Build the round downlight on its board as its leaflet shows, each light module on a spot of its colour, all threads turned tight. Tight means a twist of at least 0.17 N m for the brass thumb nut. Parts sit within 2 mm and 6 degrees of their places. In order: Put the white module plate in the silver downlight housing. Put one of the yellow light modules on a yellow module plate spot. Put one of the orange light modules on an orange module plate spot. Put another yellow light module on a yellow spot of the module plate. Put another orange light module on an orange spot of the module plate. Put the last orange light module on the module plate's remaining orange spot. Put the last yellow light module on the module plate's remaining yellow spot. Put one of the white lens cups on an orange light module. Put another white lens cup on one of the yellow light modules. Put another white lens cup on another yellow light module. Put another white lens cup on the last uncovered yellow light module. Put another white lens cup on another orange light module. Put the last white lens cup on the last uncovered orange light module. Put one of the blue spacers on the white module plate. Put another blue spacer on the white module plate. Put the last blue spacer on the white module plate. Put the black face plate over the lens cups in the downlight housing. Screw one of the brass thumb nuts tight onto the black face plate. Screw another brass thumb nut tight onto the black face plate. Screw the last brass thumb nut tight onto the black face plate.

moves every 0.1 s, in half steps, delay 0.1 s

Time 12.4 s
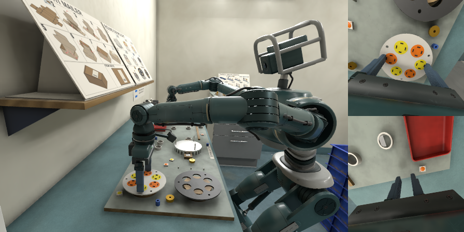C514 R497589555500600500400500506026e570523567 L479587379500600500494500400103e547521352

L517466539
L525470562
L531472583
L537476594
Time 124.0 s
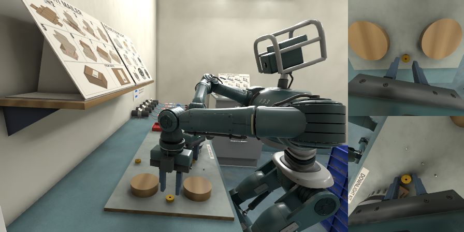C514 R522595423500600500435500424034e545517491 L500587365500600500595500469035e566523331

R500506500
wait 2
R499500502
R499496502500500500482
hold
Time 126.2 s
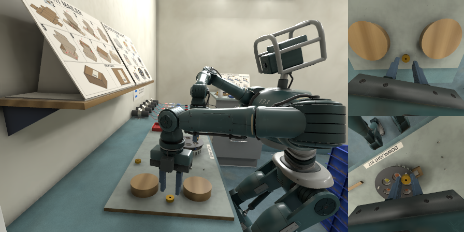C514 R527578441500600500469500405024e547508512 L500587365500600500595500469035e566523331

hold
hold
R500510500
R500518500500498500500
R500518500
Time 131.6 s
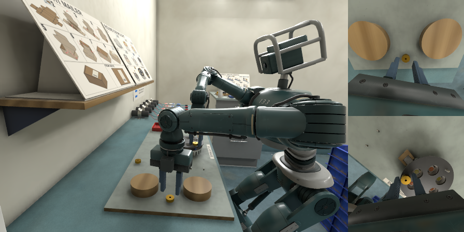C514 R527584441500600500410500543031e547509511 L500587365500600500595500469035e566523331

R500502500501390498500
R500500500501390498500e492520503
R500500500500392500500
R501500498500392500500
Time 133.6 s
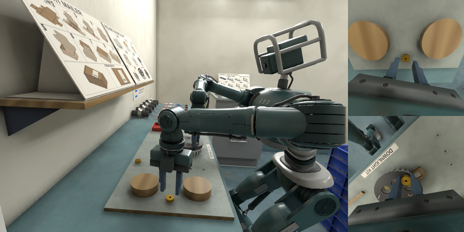C514 R527584441500600500445500417024e543518514 L500587365500600500595500469035e566523331

R499498502499610502500
R499498502500608500500
R499498502502608501500e511472491
R499498502502608501500
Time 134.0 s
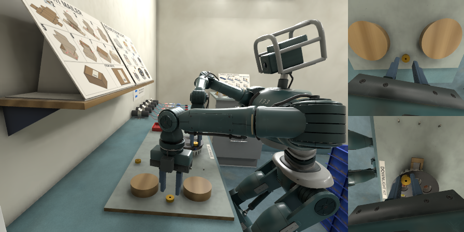C514 R527584441500600500401500483024e544514513 L500587365500600500595500469035e566523331

R499498502500608500500
R499498502499608502500e515470489
R499498502500608503500
R499496502502608501500
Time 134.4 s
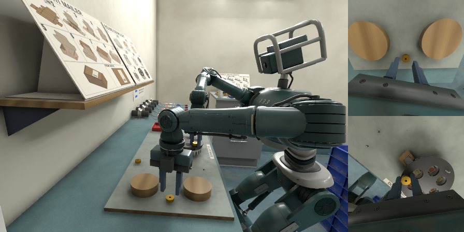C514 R527584441500600500420501560023e547508511 L500587365500600500595500469035e566523331

R500496500500608500500
R500496500500608500500
R502496501500608500500e521464479
R500496500500608500500
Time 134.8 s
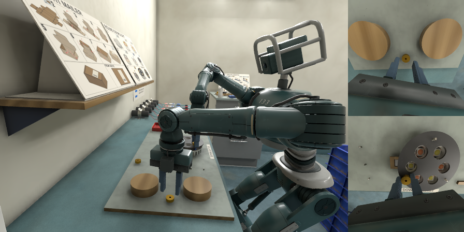C514 R527584441500600500489500599023e550502508 L500587365500600500595500469035e566523331

R500496500502608501500
R500496500502610501500
R500496500499608502500
R500496500499608502500
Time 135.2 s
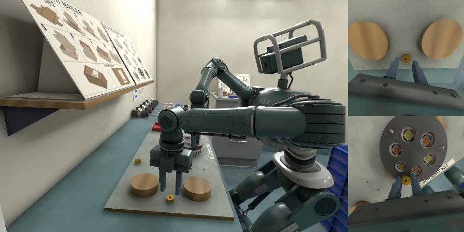C514 R527584441500600500565500576023e555495502 L500587365500600500595500469035e566523332

R500496500500608500500
R500496500500606500500
R500496500500600500500
R500496500500564500500
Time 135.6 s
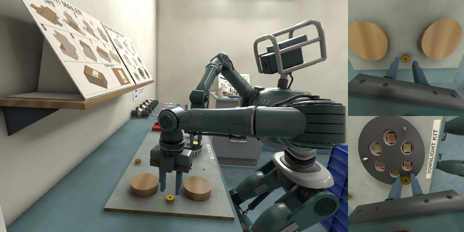C514 R527584441500600500600500505023e560490496 L500587365500600500595500469035e566523331

hold
hold
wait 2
R500494500
R502492501
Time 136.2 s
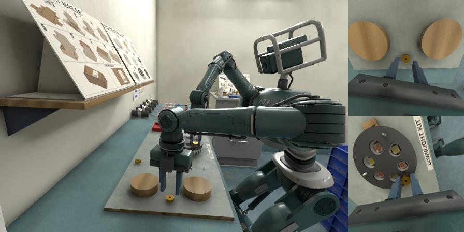C514 R527584441501600500597499477023e562488493 L500587365500600500595500469035e566523331

hold
hold
hold
R501496498502456501510
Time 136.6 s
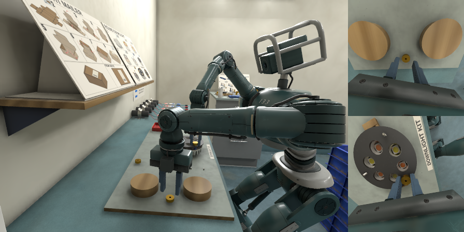C514 R527584441501600500597499478023e562488494 L500587365500600500595500469035e566523331

R501496498502412501507
R500496500500396500500
R502500501500394500500
R502502501500392500500
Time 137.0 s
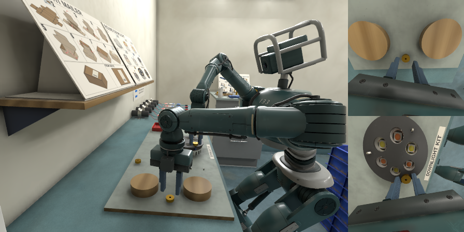C514 R527583441500600500592500539030e559491499 L500587365500600500595500469035e566523331

R500502500501392498500
R500502500503394500500
R500502500502394501500
R502502501500394500500
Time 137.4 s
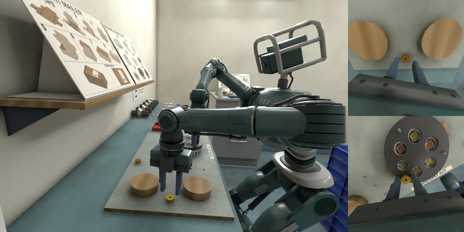C514 R527583441500600500535500593030e553497505 L500587365500600500595500469035e566523331

R500500500501392498500e484526518
R500500500501394498500
R500500500500394500500
R500500500500392500500
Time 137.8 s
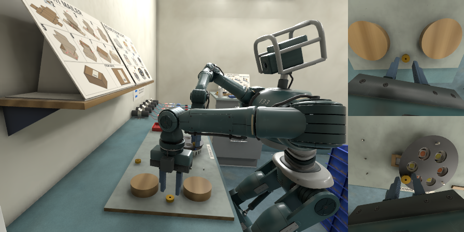C514 R527583441500600500457500590030e549503509 L500587365500600500595500469035e566523331

R501500498500394500500
R500500500501394498500e489522509
R500502500501394498500
R500502500500392500500
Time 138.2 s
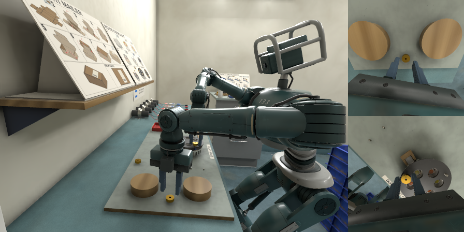C514 R527583441500600500405500531030e546509512 L500587365500600500595500469035e566523331

R500500500500392500500
R500500500500394500500
R500500500501394498500e493518505
R500500500501394498500
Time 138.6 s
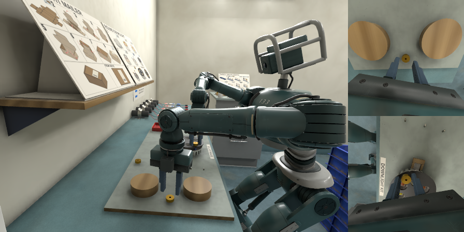C514 R527583441500600500412500453030e544515514 L500587365500600500595500469035e566523331

R501500498500392500500
R500502500500392500500
R500500500501392498500
R500500500501392498500e497512500
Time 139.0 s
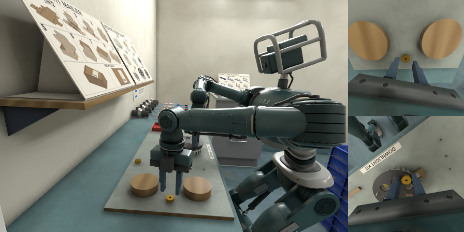C514 R527583441500600500473500404030e543519514 L500587365500600500595500469035e566523331

R500500500500394500500
R500500500500392500500
R500500500500408500484
R500500500500482500500
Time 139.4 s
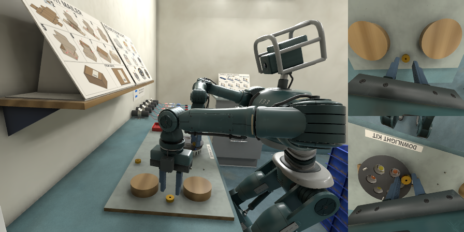C514 R527583441500600500550500413030e542523515 L500587365500600500595500469035e566523331

R500500500500564500500
R500500500500602500500e505478497
R500500500500608500500
R500500500500608500500
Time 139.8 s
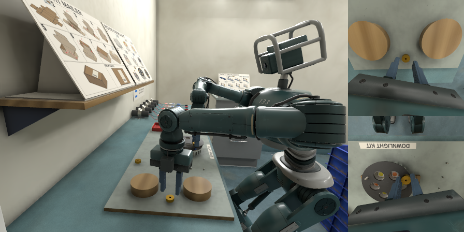C514 R527583441500600500508500400024e542522515 L500587365500600500595500469035e566523331

R499500502500608500500
R499500502500608500500
R500500503502608501500
R500500503502608501500e510472495
